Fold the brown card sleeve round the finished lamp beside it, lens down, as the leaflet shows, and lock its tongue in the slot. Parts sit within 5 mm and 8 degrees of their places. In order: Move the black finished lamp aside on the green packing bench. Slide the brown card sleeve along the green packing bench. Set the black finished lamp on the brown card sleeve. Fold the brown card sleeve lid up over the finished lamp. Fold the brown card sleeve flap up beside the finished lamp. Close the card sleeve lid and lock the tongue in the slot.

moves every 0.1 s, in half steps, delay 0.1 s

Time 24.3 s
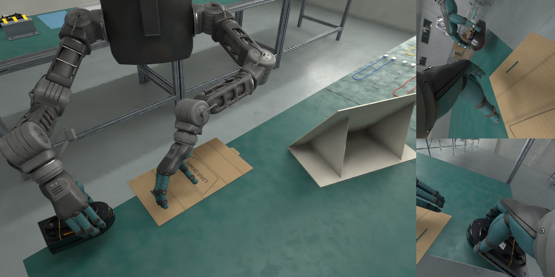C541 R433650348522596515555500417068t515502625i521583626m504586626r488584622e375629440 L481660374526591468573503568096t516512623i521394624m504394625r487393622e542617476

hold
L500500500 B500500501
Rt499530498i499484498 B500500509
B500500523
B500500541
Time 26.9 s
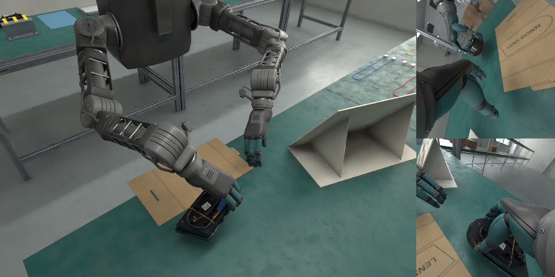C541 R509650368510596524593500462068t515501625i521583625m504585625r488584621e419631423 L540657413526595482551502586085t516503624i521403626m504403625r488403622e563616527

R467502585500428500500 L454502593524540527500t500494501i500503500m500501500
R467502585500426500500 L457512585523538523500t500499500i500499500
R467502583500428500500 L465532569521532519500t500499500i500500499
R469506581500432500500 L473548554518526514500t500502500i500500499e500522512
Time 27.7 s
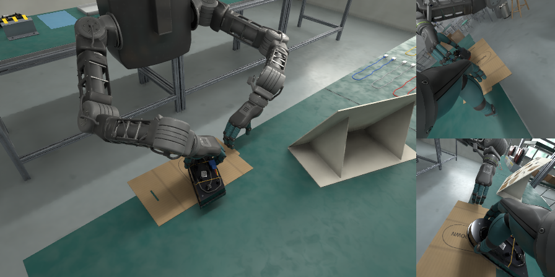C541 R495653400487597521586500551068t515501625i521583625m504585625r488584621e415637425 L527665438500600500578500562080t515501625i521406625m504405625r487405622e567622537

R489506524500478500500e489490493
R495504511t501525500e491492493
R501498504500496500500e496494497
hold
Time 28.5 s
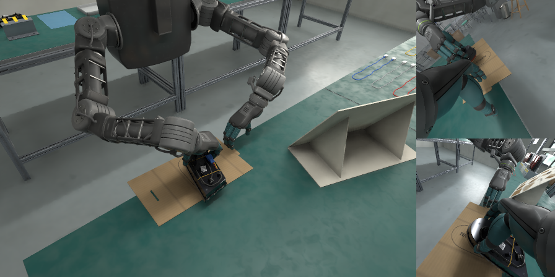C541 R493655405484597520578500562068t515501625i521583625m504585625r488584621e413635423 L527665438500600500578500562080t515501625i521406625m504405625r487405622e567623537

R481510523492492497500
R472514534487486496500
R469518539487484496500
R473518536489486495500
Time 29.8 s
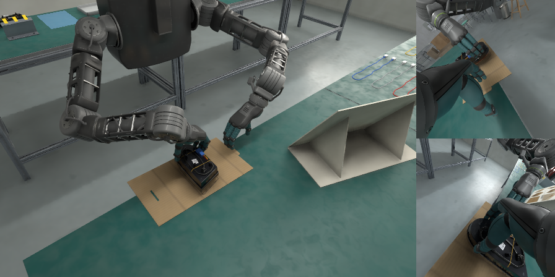C541 R485661415486599506568505573068t516501625i521583625m504585625r488584621e400643425 L527665438500600500578500562080t515501625i521406625m504405625r487405622e567623537

R500514500t499519501i499491500m501493499r500497500
R500508500t500506501i500497500m500498500r500499500
R500506500t500499500i500501500m500501500r500501500
R500506500500500502500t500497500i500503500m500504500r500504500
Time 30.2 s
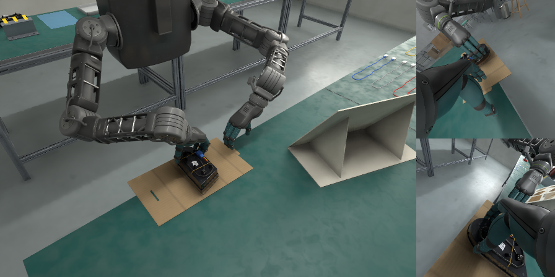C541 R485663416486599504568506573069t516500625i521583625m504585625r488584621e400643426 L527665438500600500578500562080t515501625i521406625m504405625r487405622e567623537

Rt500496500i500505500m500506500r500506500
R500502502t500491498i500518500m500517500r500518500
Rt500492498i500515500m500514500
Ri500508500r500510500
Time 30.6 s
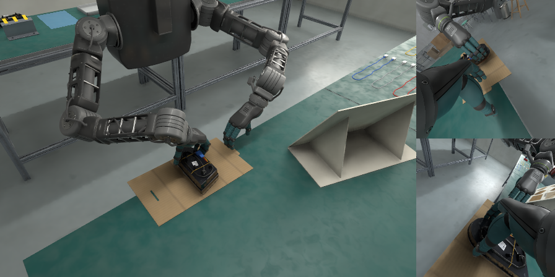C541 R485664416485599504568507573083t516494625i521592626m504593626r488592622e400643426 L527665438500600500578500562080t515501625i521406625m504405625r487405622e567623537

Rt499500500i500502499r500503500
hold
hold
R500468500i500501500e500480488
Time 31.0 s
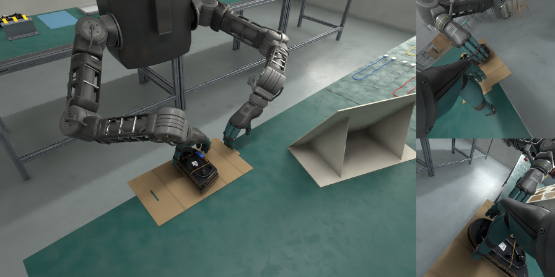C541 R485664416485599504568507573096t515490624i521601625m504603625r488603622e400643426 L527665438500600500578500562080t515501625i521406625m504405625r487405622e567623537

R500438498t500508501i500494501m500494500r500495500e497460476
R493436493500500498500t500514501i500486501m500488500r500489500e491462479
R480462487503504494500i500488500m500488500r500489500e477482491
R442488474512512482500i500495500m500495500r500494500
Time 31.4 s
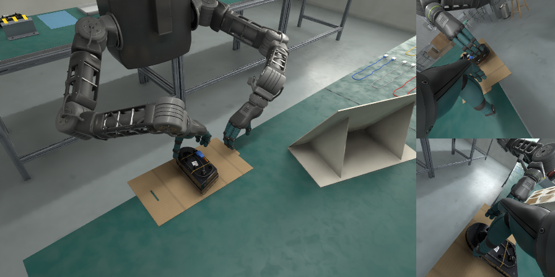C541 R484655415486599504568507573083t515498625i521595626m504597625r488598622e399638423 L527665438500600500578500562080t515501625i521406625m504405625r487405622e567623537

R403504455520520471500t500508500i500498500m500497500r500494500 L496502501
R381508443522524467500t500502500i500498500m500496500r500496500 L482500488
R383502443520524465500t501509500i500495500 L466500472
R388500445518522465500t500499500i500498500r500499500 L449500452
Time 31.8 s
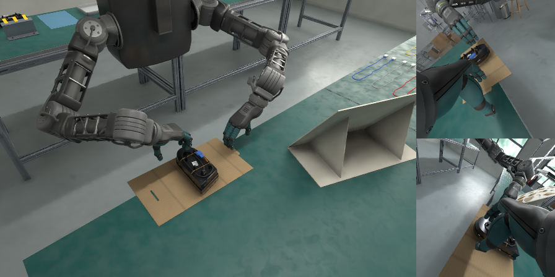C541 R469654408504599516575486565066t515508625i521588626m504590625r488589622e380640426 L526665437500600500578500562080t515501625i521406625m504405625r487405622e566623536

R388502445517524463500t500508500i500497500m500497500 L438502442500498500500
R390504448518524465500t500496500i500501500m500499500 L443508449
R390506450516524466500 L459518467
R395522452514524466500m500501500e442510550 L482528484
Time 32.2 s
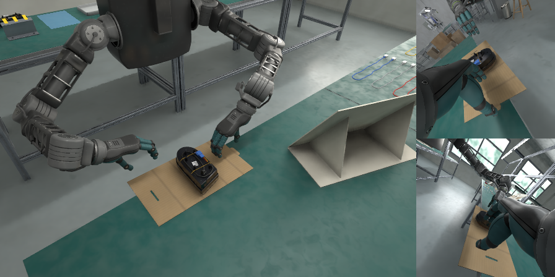C541 R447654397532591525578459548058t515512625i521585626m504586625r488588622e358641436 L515666427500600500578500563080t515501625i521406625m504405625r487405622e559623525

R399546455512524466500e458522550 L493532495
R421566466509518475500t500499499e483530539 L498528498e498506498
R449582479504512483500e503532526 L500520500
R481600491e518530514
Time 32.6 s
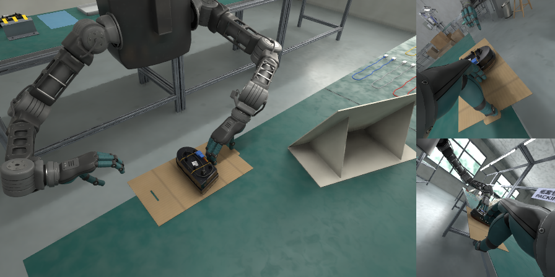C541 R428661389556579526572438532065t515507625i521587626m504587625r488588622e350645446 L512672425500600500578500563080t515501625i521406625m504406625r487405622e557625523

R496610497e525530507 Lt500498500i500502500m500501500
R502598502e527526502 Lt499494501i500504501m499502501
R507572505e521520503 Lt499493501
R524542517500500500500e511518509 Lt499494500
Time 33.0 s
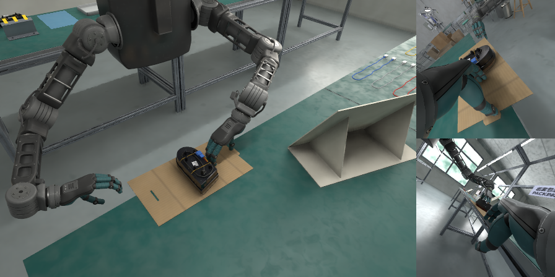C541 R426681387559577525570436530065t515507624i521587626m504587625r488588622e354651448 L512672424500600500578500563079t516501625i521408626m505405625r487405622e557625523

R542518527 L500508500t500494500i500502500
R540494525 Lt500492500i500503500m500504500
R526472515 Li500501500m500503500
R515444504 Lt500496500i500499500m500502500
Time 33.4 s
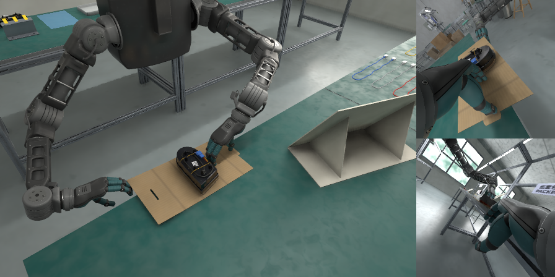C541 R432686391559576525570436530065t515507624i521587626m504586625r488588622e356654450 L512672424500600500578501563074t515497625i521411626m505406625r487405622e557625523

R514422500500496500500m500501500 L500508502t499498500i500498500m499500500
R519416493500494500500 Lt499500500i500497500
R529420488500492500500 Lt500501500
R540428484500492500500e523478461 Lt500502500i500497499
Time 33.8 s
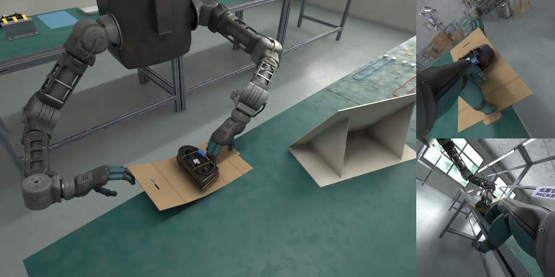C541 R436673391559577526570436532065t515507624i521587626m504586625r488588622e355652448 L512672424500600500578500563072t515496625i521411626m504407625r487405622e557625523

R550434485500490500500m500502500 Li500497499m500499500
R558442484500492500500
R564450483502492500500 Lt500502500
R570456482502494500500
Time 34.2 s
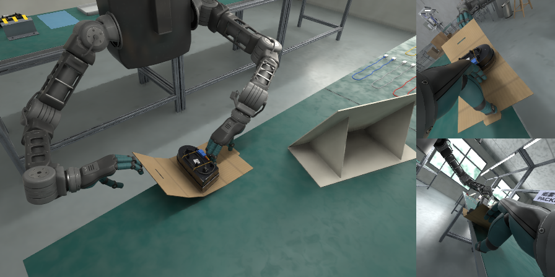C541 R445659388557577530568436536065t515507624i521587626m504586625r488588622e361648440 L512672424500600500578500563074t516497625i521407625m504408625r487405622e557625523

R572460482500494498500
R576464484500494498500 Lt499503499
R577468486500494500500
R579476489500494500500
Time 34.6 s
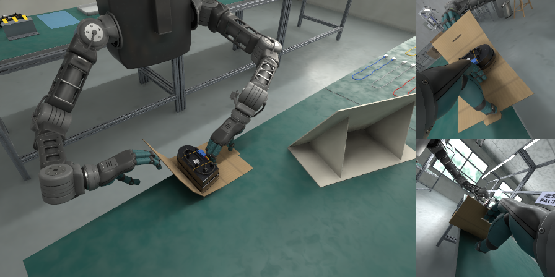C541 R459651385556576533566435539065t515507624i521587626m504587625r488588622e374646432 L512672424500600500578500563075t516497625i521407625m504407625r487405622e557625523

R580488491500494500500 Li500499500
R578502496500494500500 Lt500501500
R575514500500494500500
R560522510
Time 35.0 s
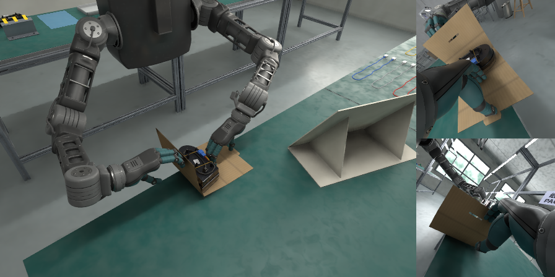C541 R475647383554577535564436542065t515507624i521587626m504587625r488588622e389643426 L512672424500600500578501563077t515499624i521406625m504407625r487405622e557625523

R543524520
R529526522i500501499m500499500
R523526519498500502500
R520524515497500504500
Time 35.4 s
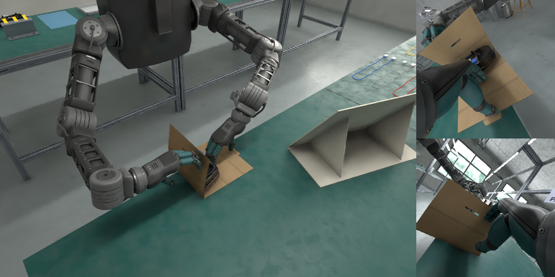C541 R485652386553577536563436543065t515507624i521586626m504588625r488588622e396645427 L512672424500600500578500563077t515499624i521406625m504407625r487405622e557625523

R516524514495500507500
R512524513495500507500i500501500
R510524511495500509500e494500499
R505522507495500509500
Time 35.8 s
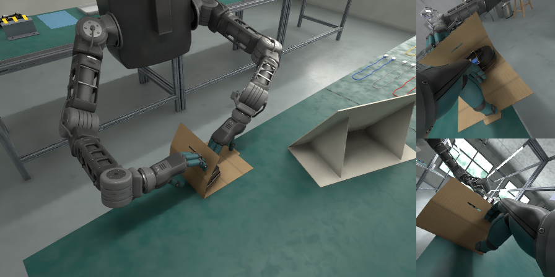C541 R488656388551579534565439545066t515507624i521588625m504587625r488588622e397646428 L513672424499600500578501563075t516498624i521406625m504409625r487405622e557625524

R501522504i500498501
R498524502i500497501
R498526502i500497501
R498522500m500496500
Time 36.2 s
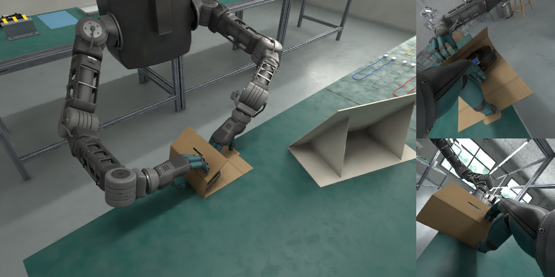C541 R489659389548581533567442546068t515507624i521589625m504590625r488588622e396646427 L513672424499600499578501563075t516498624i521406625m504409625r487405622e557625524

R496516501i500497500m500494500
Ri500496500m500493500
R496508501m500492500
Ri500496500
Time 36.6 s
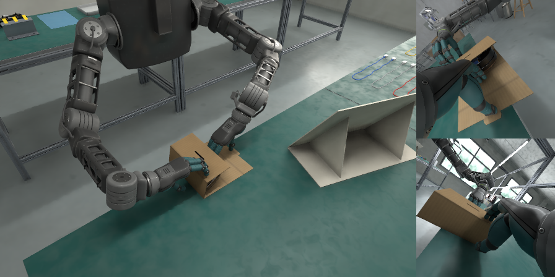C541 R489661389548581533567442546068t515507624i521588626m504591625r488588622e396647428 L513672424500600500578501563075t516498624i521406625m504409625r487405622e557625523

Ri500496500m500492499
Ri500496500 L501506504
R496508501m500492499 L503496506t499503500i500499500m500497500r500499500
R496510499m500492500 L507486509t499494500i500506500m500506500r500506500
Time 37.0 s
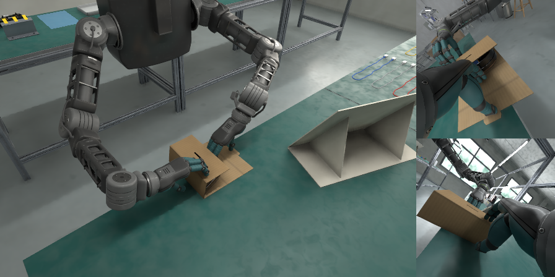C541 R489662388548581533567442546066t515507624i521587625m504588625r488588622e396646428 L513672424500600500578500563075t516498624i521406625m504408625r487405622e557625523

R494512499 L510478517497498504500t500488500i500512500m500512500r500512500
R494514499m500492500 L513478522491496509500i500512500m500512500r500512500
R494516499 L512486529486492518500t500494500m500506500
R494518499m500491499 L509488533481488523500t500494500i500503500r500507500
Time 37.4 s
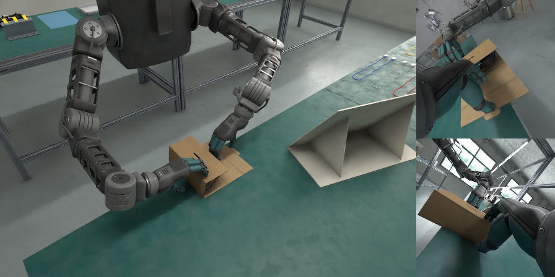C541 R489662388549581533566441546066t515507624i521587625m504589625r488588622e396647428 L514668427497600497577504564057t515489624i521416625m504417625r488415622e560625528

Ri500496500m500490499 L505492536477486527500t500498500i500504500m500504500r500504500
Ri500495500m500488499 L503492536475486528500t500497500i500504500r500504500
Ri500494500 L501496534473486528500t500497500m500502500
Rm500487499 L501496534473486526500t500489499i500507500m500503500
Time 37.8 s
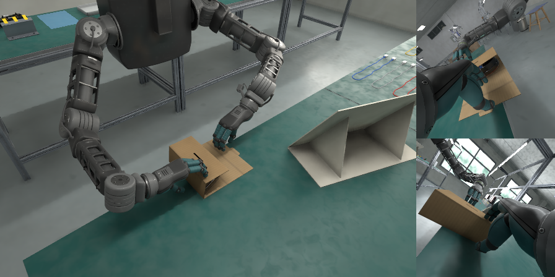C541 R488662388549580533566441546068t515507624i521588625m504590625r488588622e396647428 L515666433481596481568527568048t515485624i521421625m504422625r488421622e565632543

Ri500494500m500486499 L499498534473486526500t500497500i500502500m500501500
L499496534473488524500t500502500i500499500m500500501e498532577
Ri500493500m500485499 L497498537473488524500m500499500
L495500535475488522500m500499500
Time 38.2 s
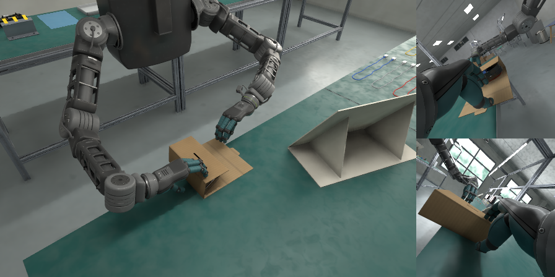C541 R489662388549580533566441546067t515507624i521588625m504590625r488588622e397647428 L515665439468586461555551566041t515480624i521425625m504423625r488422622e566640559

Rm499485499 L492518527484490514500
Ri499494501m499484499 L490532517493496507500
L489542508
Rm500484499 L486544502
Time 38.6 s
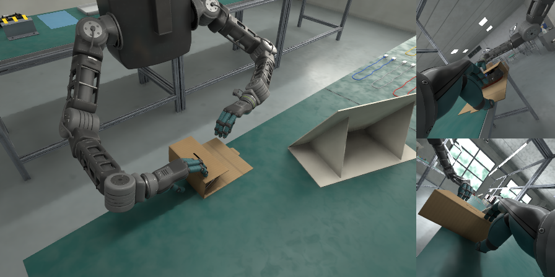C541 R488662388550580533566440546066t515507624i521587625m504589625r488588622e396647428 L514667444462577448545564562045t515483624i521423625m504423625r488422622e563646570

Ri500494500 L474530487
Rm500483498 L465510477t500494500i500506500m500506500r500506500
L469486476t500498500i500501500m500501500e506490469
L482468488t500492499i500504500m500502500r500506500e515478480
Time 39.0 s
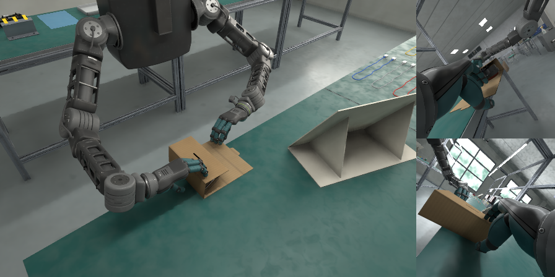C541 R489662388550580533566440546066t515507624i521586626m504588625r488588622e397647428 L509673442462577449545564562044t515482624i521424625m504424625r488423622e560650567

L493446495t500501500i500505500m500505500r500505500e522466487
L495430495m500505500r500505500
Rm500484498 L495426480502502498500i500505500m500505500
Ri500496500 L497436466505506495500t500498500i500501500m499500500r500504500
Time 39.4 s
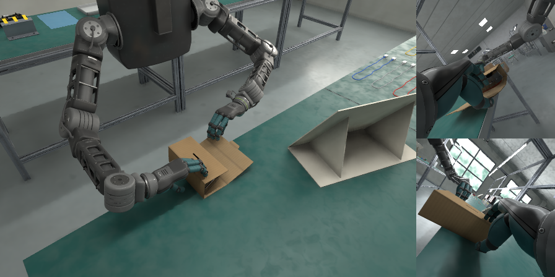C541 R488662388550580533566440546065t515507624i521586625m504587625r488588622e397646428 L507663439462577448545564562036t515481624i521430625m504429625r488431622e563644563

L502450451511514490500t500490499i500503499m500501500
L507460445518520485500t500486498i500505499m500502499
Ri500497500 L504468443521522479500t501483497i500507498m500503499
Rm500484498 L501472447525520476500t500486497m500503499
